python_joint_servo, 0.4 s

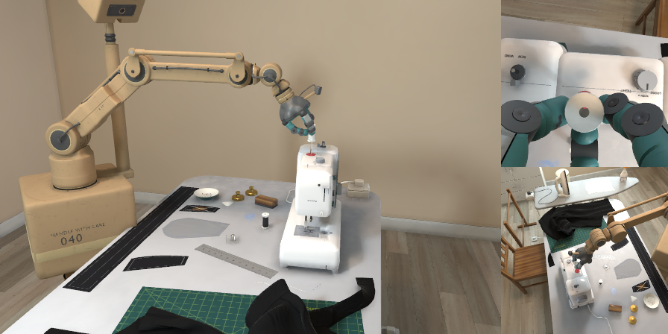R joints -53 50 92 0 56 120, 529 672 380, 34 45 -83, 44 -85 -28, 13, tips 0 -21 119, 18 10 121, -8 5 115. Torso joints 93. Camera 1688 -200 732, -83 47 -32, 49 87 -1
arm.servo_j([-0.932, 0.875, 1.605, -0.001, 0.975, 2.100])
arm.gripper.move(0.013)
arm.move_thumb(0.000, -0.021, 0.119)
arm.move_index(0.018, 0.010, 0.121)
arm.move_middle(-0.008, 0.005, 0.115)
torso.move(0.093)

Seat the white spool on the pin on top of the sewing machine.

arm.servo_j([-0.932, 0.878, 1.621, -0.001, 0.976, 2.100])
arm.gripper.move(0.000)
arm.move_thumb(0.000, -0.017, 0.117)
arm.move_index(0.010, 0.002, 0.114)
arm.move_middle(-0.009, 0.002, 0.114)
